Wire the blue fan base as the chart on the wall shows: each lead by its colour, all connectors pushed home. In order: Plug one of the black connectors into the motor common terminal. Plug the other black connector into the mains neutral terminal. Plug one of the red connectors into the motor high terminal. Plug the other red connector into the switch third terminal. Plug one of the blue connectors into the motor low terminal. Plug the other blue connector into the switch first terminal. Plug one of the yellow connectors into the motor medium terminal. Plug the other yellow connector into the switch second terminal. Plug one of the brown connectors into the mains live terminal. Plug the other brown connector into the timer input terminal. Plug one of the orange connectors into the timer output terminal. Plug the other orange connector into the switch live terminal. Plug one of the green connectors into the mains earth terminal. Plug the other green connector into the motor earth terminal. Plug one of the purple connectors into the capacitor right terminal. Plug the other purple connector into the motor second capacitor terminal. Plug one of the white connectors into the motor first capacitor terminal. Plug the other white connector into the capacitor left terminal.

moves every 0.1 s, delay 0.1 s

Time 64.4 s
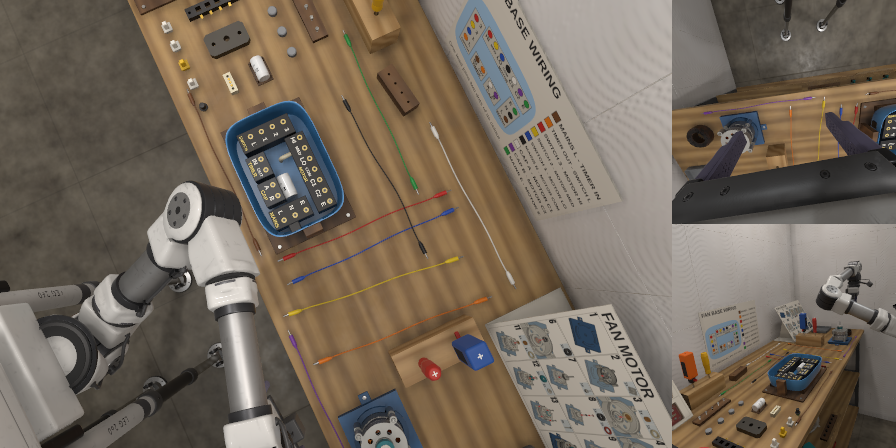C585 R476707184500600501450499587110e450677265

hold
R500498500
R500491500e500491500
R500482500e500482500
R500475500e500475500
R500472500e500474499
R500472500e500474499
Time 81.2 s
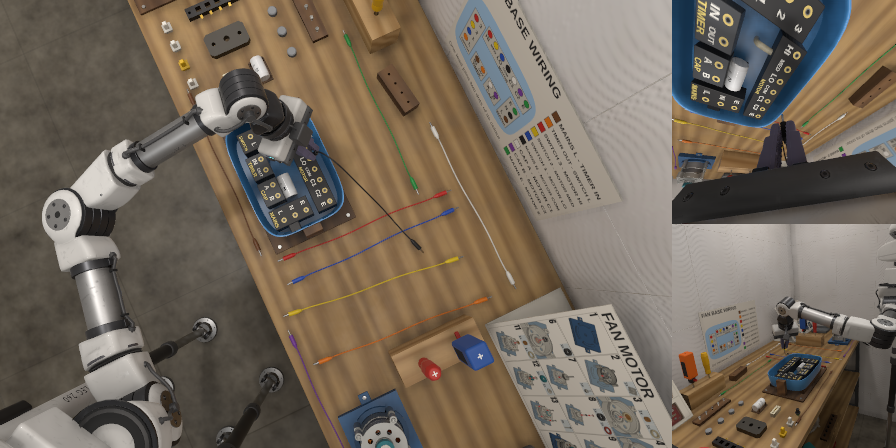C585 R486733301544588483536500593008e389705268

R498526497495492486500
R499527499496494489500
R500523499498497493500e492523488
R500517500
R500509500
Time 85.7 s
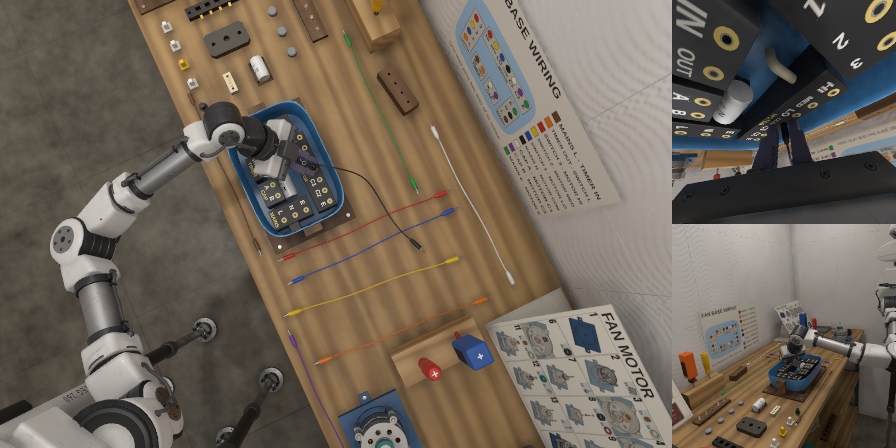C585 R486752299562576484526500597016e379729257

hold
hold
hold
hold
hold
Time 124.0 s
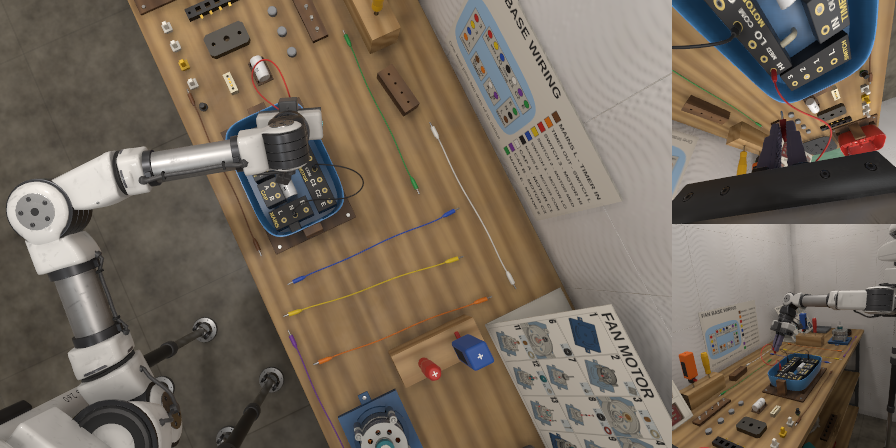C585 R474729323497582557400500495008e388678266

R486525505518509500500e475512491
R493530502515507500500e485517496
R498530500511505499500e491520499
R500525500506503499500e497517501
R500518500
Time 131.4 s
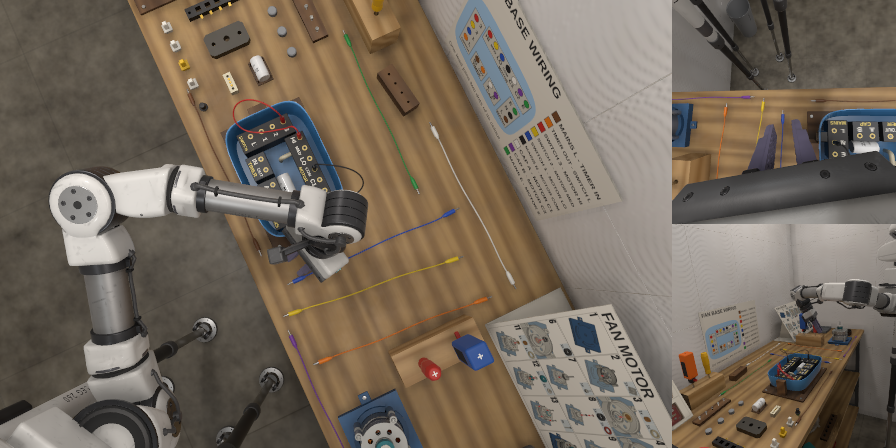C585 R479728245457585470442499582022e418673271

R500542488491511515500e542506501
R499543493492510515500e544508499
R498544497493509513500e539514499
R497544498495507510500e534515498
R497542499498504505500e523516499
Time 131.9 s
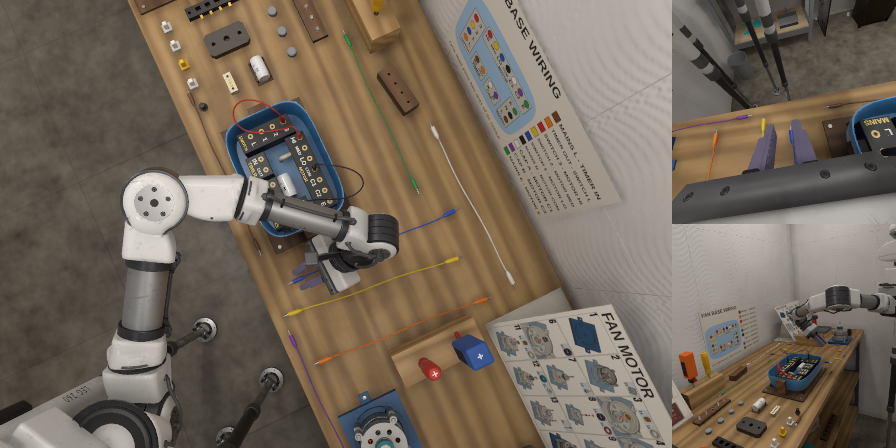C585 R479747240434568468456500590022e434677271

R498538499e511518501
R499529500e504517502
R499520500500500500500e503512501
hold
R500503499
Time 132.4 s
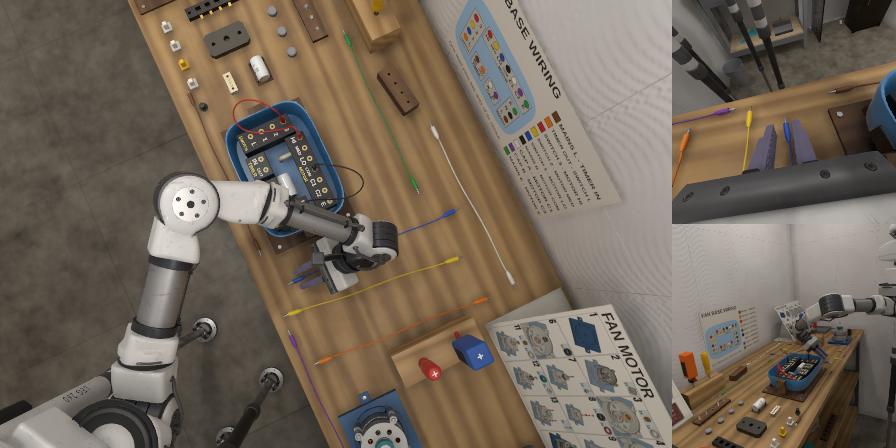C585 R478764240430564469459500591022e441685272

hold
R500500500
hold
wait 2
R498505500
R496510500
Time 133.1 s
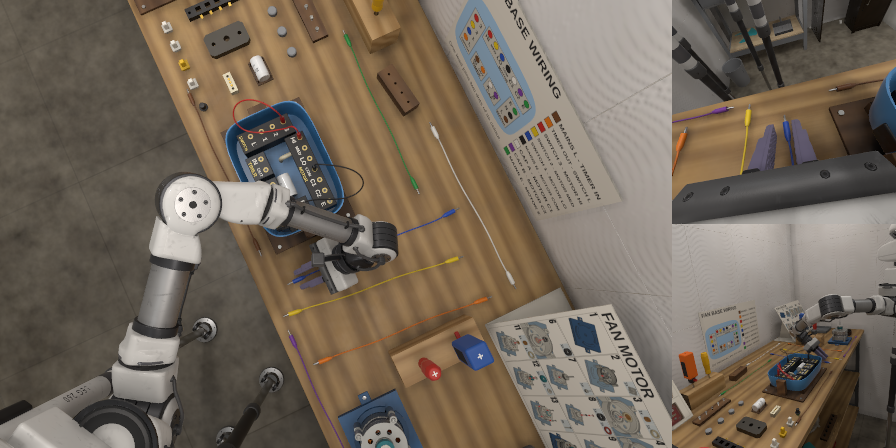C585 R478765240430564469459500591022e441685272

R495512500
R496510499
R498508499500500499500
R499505499
R499503500
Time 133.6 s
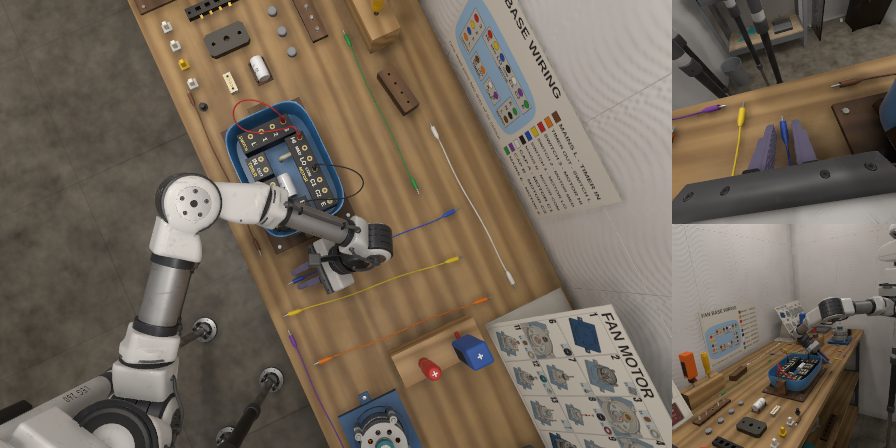C585 R476769240430564469459500591022e441688272

R499502500500500500477
hold
hold
hold
hold
hold
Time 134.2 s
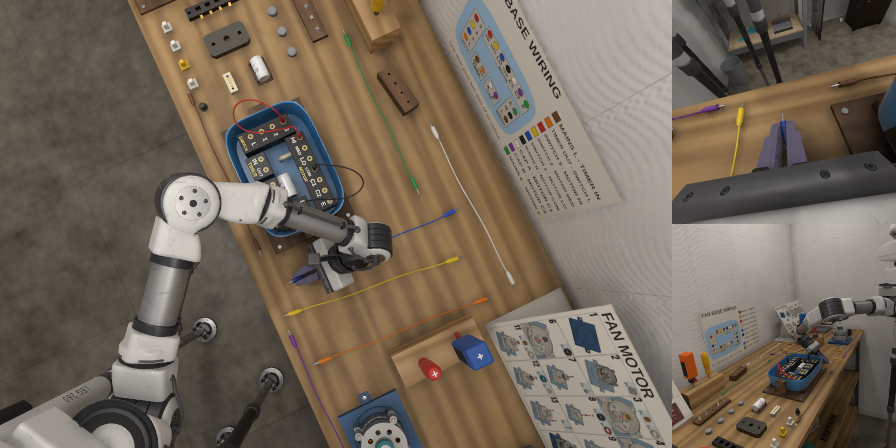C585 R476769240430564469459500591008e440688272

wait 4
R500494498
R501484498500500499500
R502470497502499495500e488474499
R503460495504499491500e480463498
R503452494507498486500e473456495
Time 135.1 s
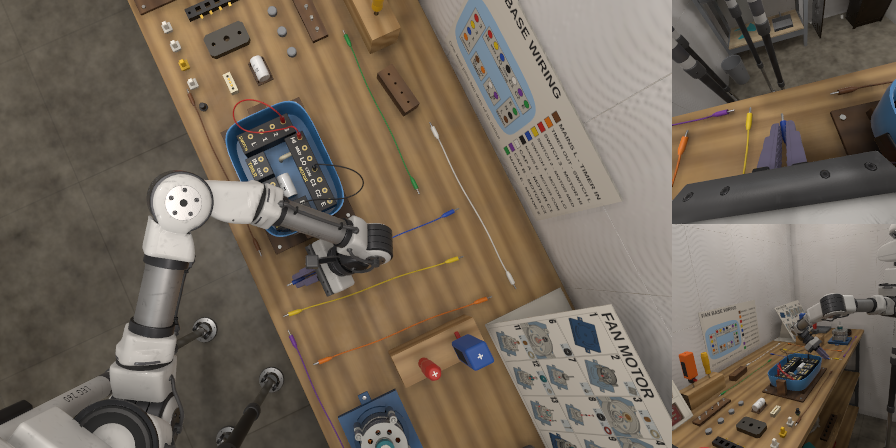C585 R477759238434569470459500591008e436680272

R504450494507498483500e465456493
R503449497508497482500e458466493
R504450503508497482500e456478494
R504454514508497482500e455492496
R504460527508498482500e456500497
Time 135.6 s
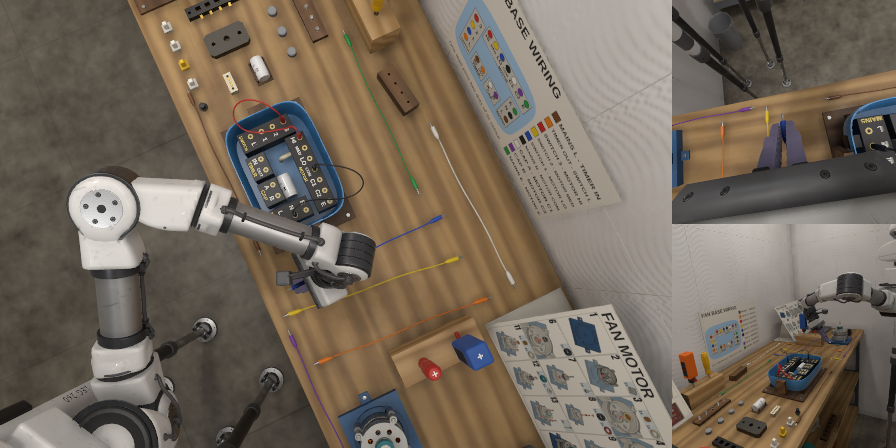C585 R478737238457588479455500589008e420665269

R503471538509497482500e458504496
R503480546510497482500e461503494
R503488550510497482500e463505493
R504491551510498482500e466507493
R503492551510498483500e467509493
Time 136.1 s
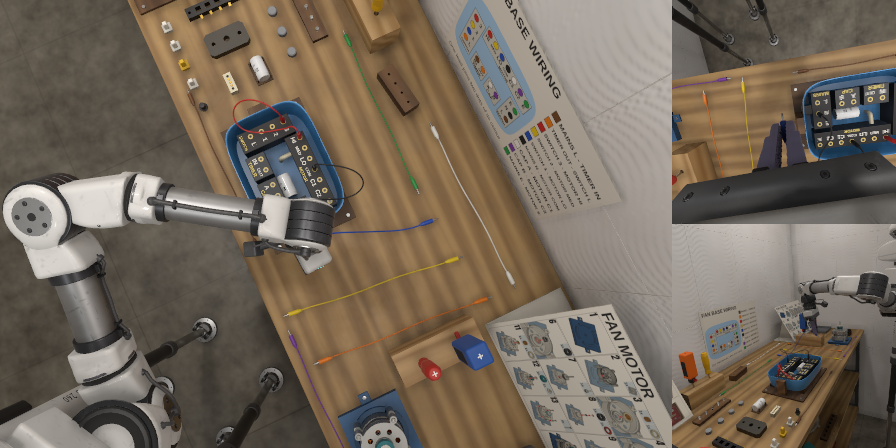C585 R480725258487599493451500587008e400666266

R503492551510497483500e469511493
R503492551511497482500e471514493
R503492551511497482500e472516493
R503493550511497482500e474518493
R503497550511497483500e477521494
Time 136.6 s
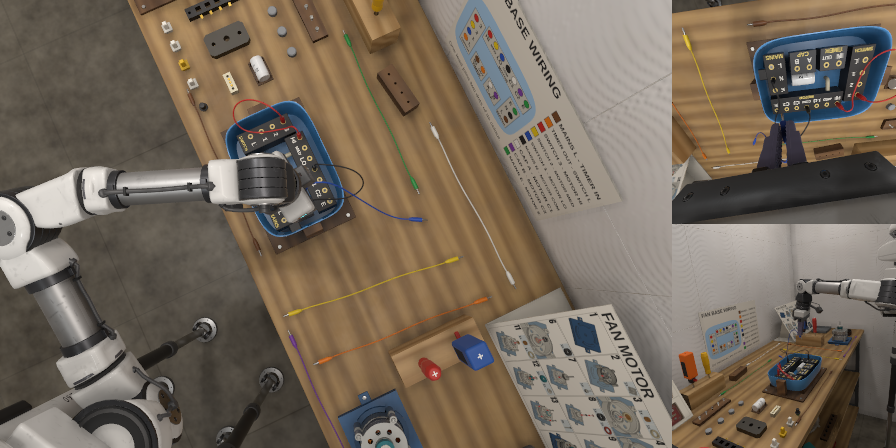C585 R482721283517598510448500585008e385672263

R502507548511497483500e478528495
R502519544511497483500e478535495
R502533532512497483500e475543492
R501543519512498484500e476546489
R501545507509498487500
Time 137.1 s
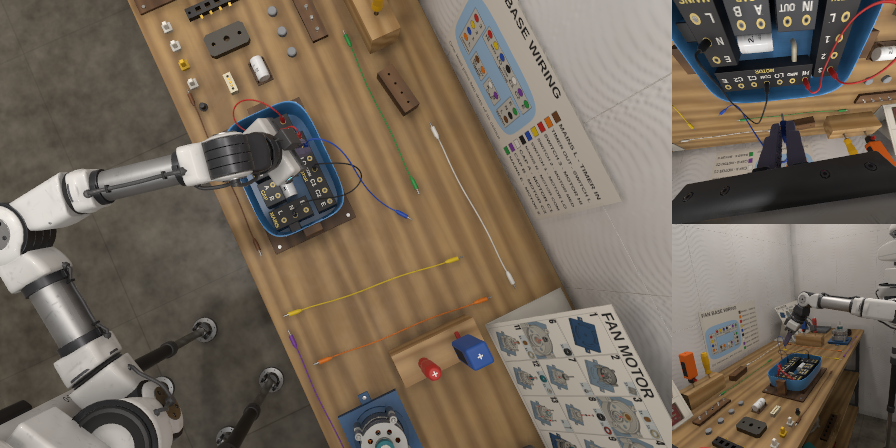C585 R483730304544585530444500583008e374687260

R500541501506498490500
R501530499504499494500
R500520499
R500510499
hold
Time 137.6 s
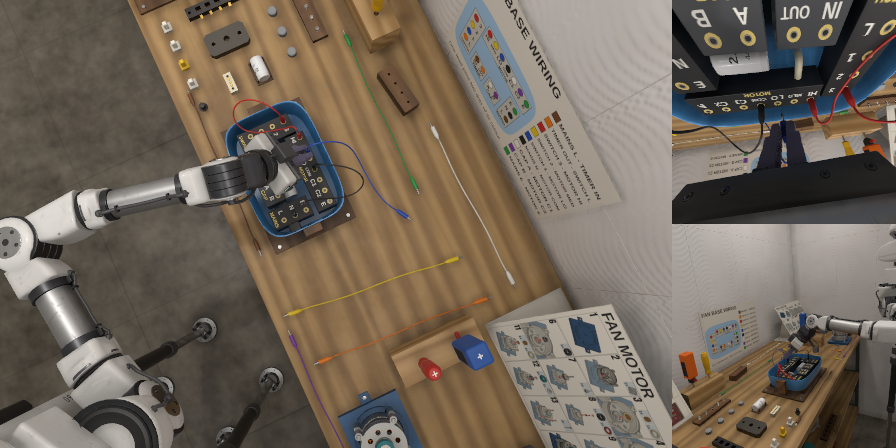C585 R483745305553576537442500582008e367704256

hold
hold
hold
hold
hold
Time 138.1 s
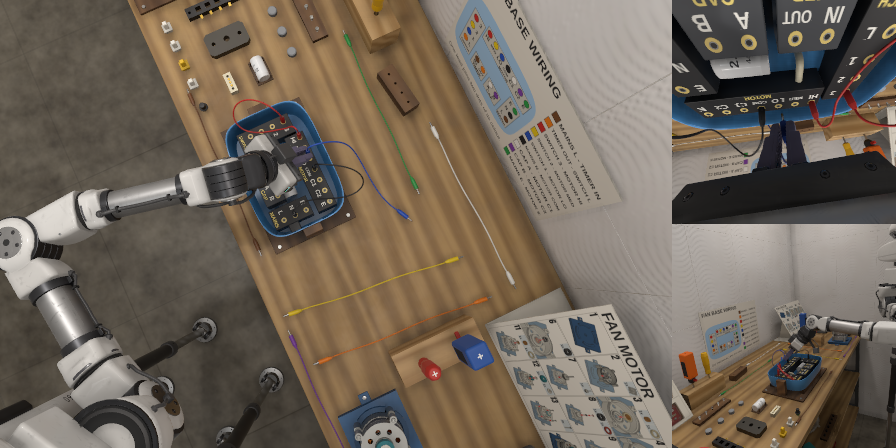C585 R483746305553576537442500582008e367705255

hold
hold
hold
hold
hold
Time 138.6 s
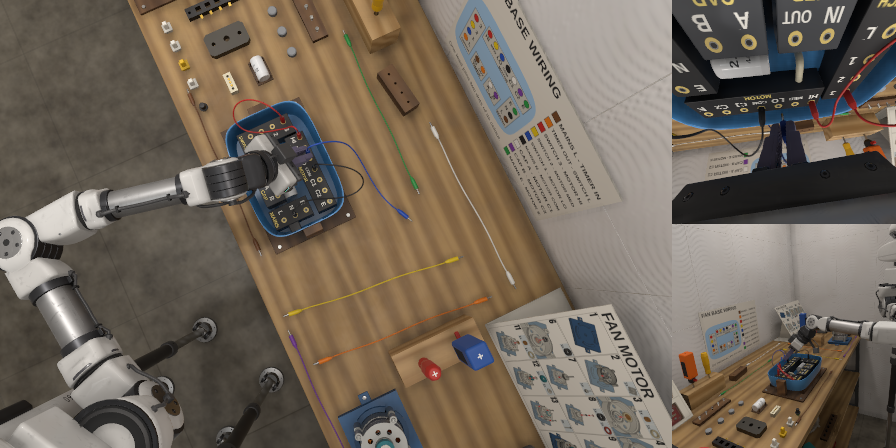C585 R483746305553576537442500582008e367705255

hold
hold
hold
R501503498
R502507497
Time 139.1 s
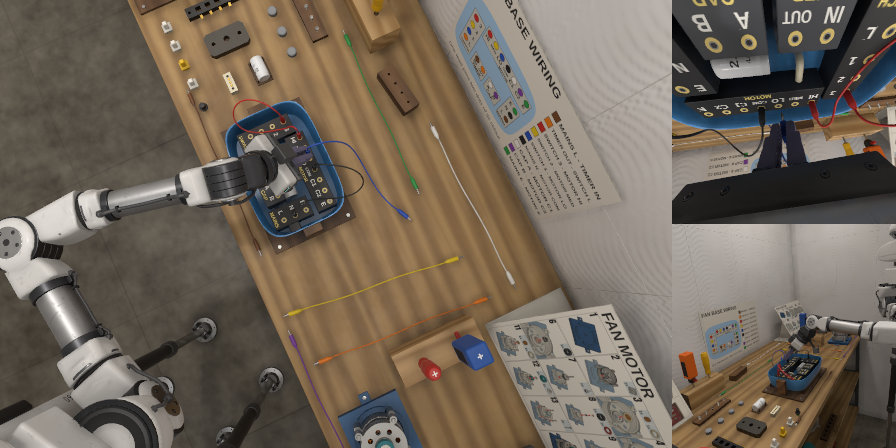C585 R483746305553576537442500582008e367705255

R501509497
R500508499
R500508500e500499500
R500507500e500499500
R500505500e500499500
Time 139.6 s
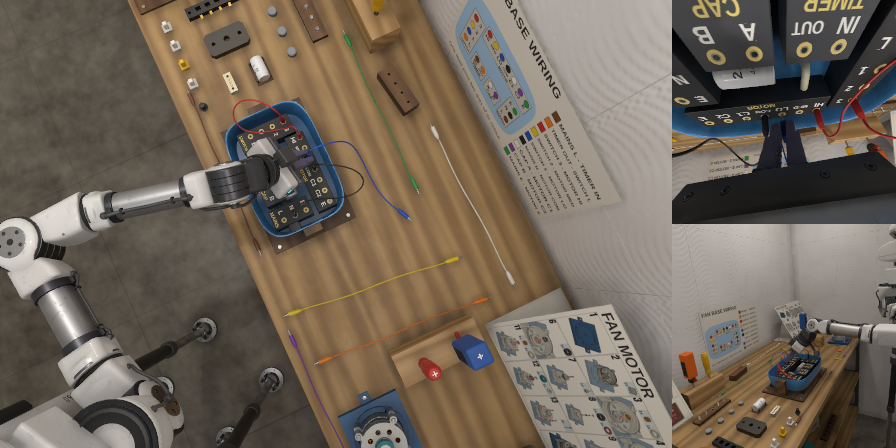C585 R483750304553576537442500582008e367707255

Re501503500
hold
hold
R500509500
R500515500
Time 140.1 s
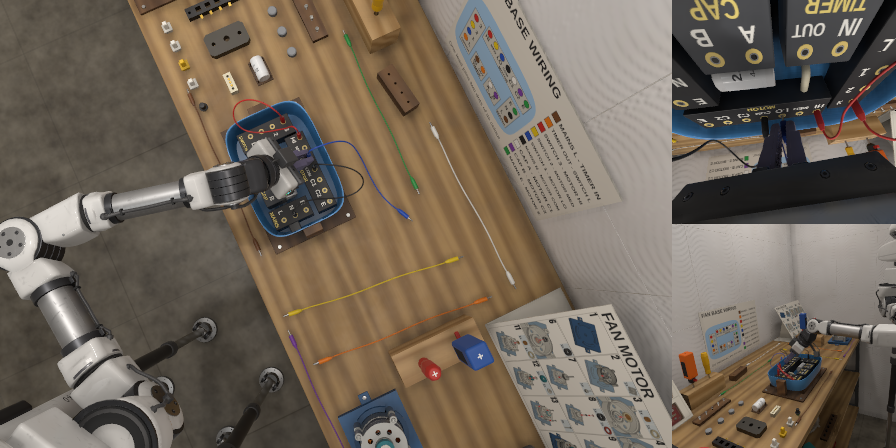C585 R483750304553576538442500582008e366707255

R500518500
R500519500
R501518500
R500513500
R500507500
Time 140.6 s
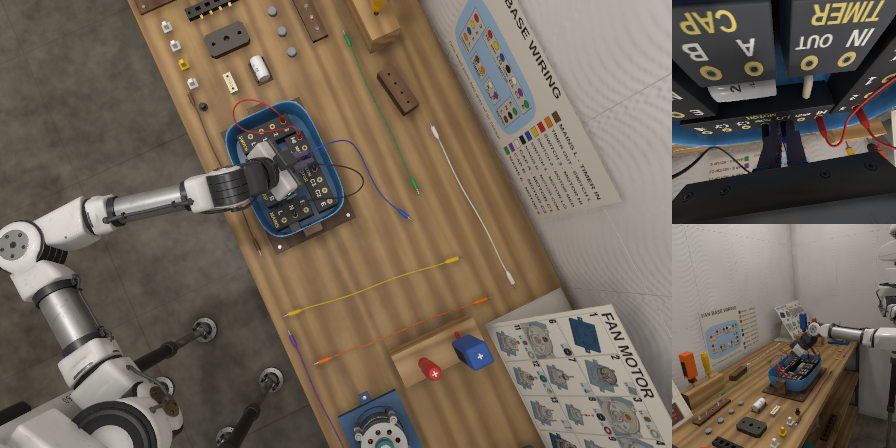C585 R483752304555574539442500582008e366710254

R500500500
R500499500
hold
hold
hold
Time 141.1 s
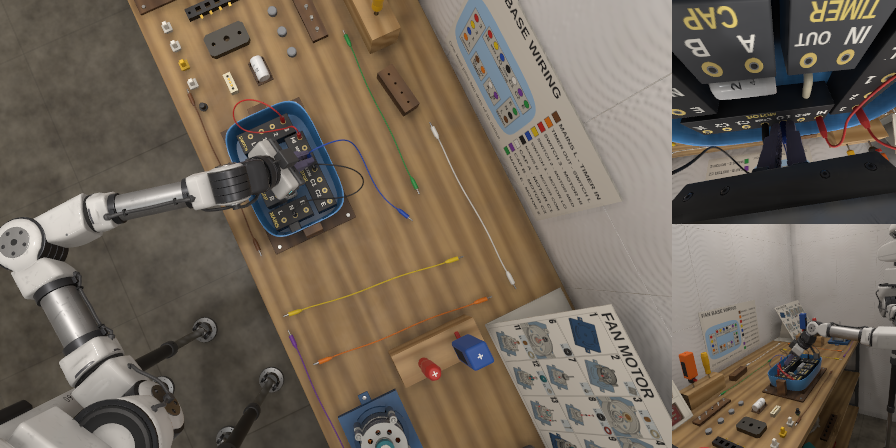C585 R483752304553576537442500582008e367709255

R500500500500500500510
R501500500500500500508
hold
hold
hold
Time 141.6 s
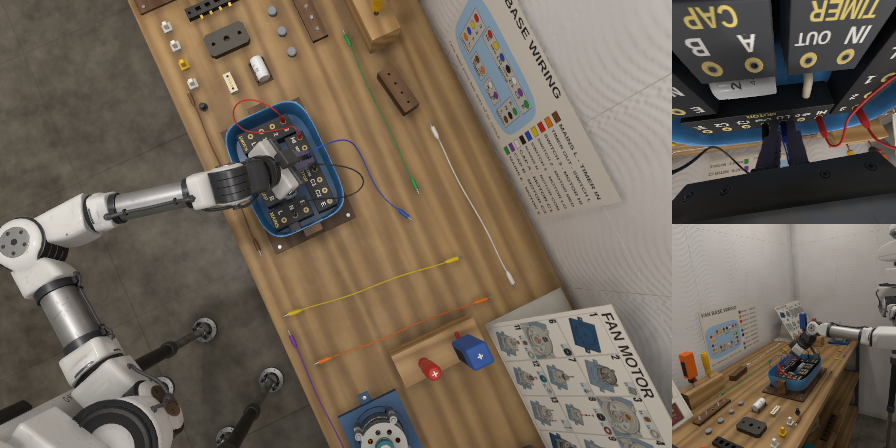C585 R484752304553576537442500582017e367709255

hold
hold
hold
hold
R496495498
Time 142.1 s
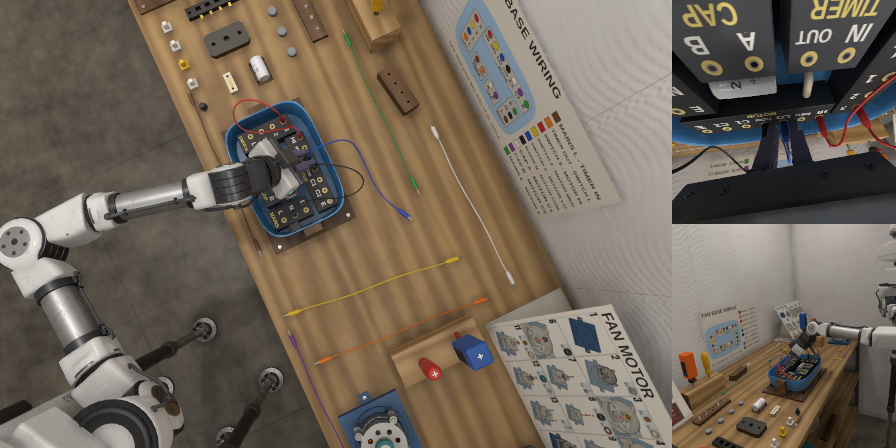C585 R484752304553576537442500582016e367709255

R492489495
R491481492498496503500e497480500
R493476491495492506500e503471506
R499471492493489508500e515464514
R503471494491487509510
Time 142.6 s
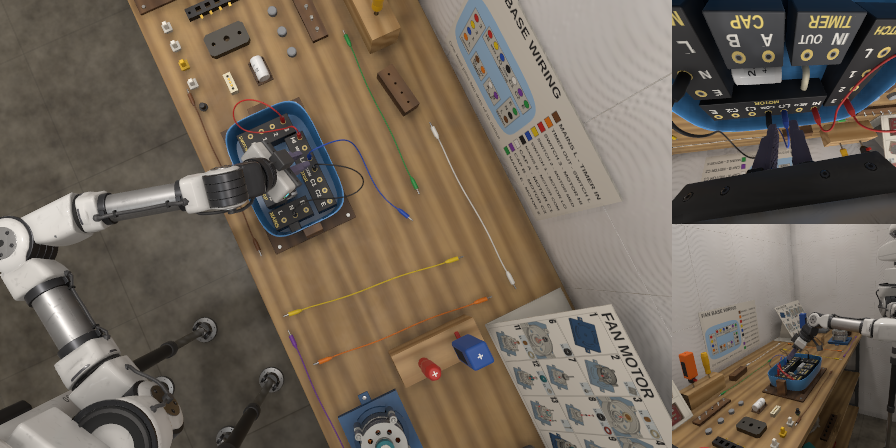C585 R480744301547580538437500578016e366702255

R507471494490485510500
R508472494489485510500
R509472495489485509500
R511472496489485508500
R513473495489485508500e538470512
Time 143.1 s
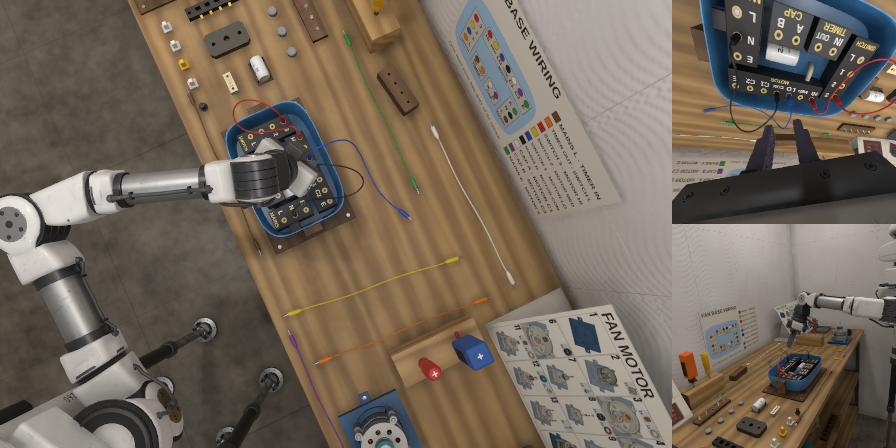C585 R484728298522593531418501557026e384683265

R515475493488485508500e539473510
R519479492487486507500e541478509
R523484491487486506500
R525492491487485505500
R526500489487485505500
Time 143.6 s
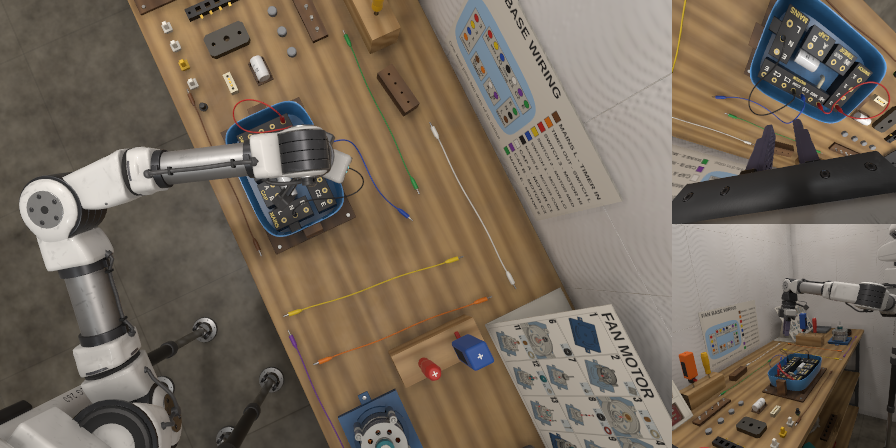C585 R494719294505599513406500533026e404673270

R526509489486485504500
R526514490486485503500
R524517491486485502500e529510504
R523517491487485502500
R522518491487485501500
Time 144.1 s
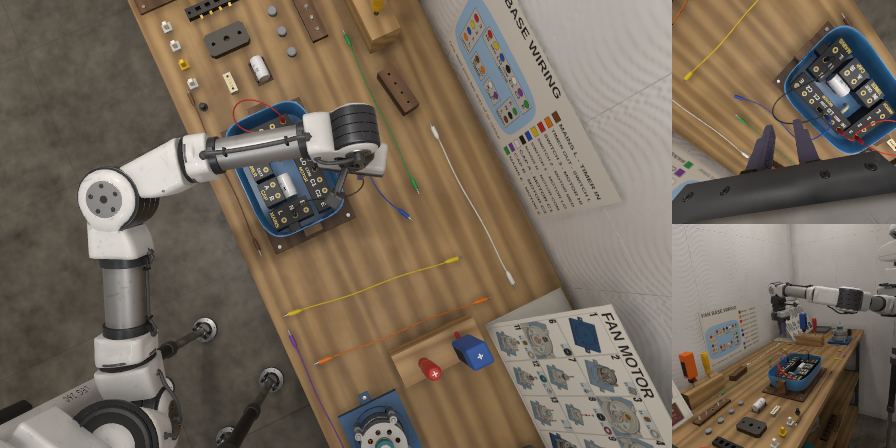C585 R506724290499600492401500510026e419677272

R523519491486485500500
R523519491486485499500
R523518491486485499500
R523517491487485498500
R522518491487485497500
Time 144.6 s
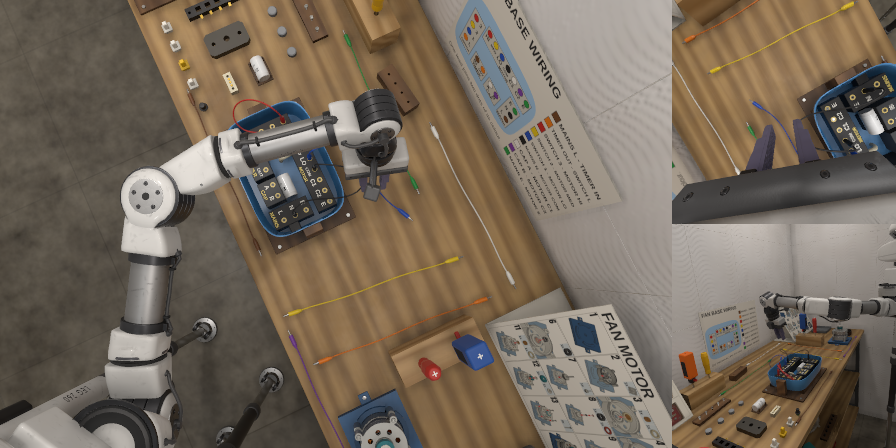C585 R518734285506594467402499481026e431688274

R522519491487485496500e508520501
R521520492486485496500
R520520492487485495500
R519522492487485494500
R517523493488485493500
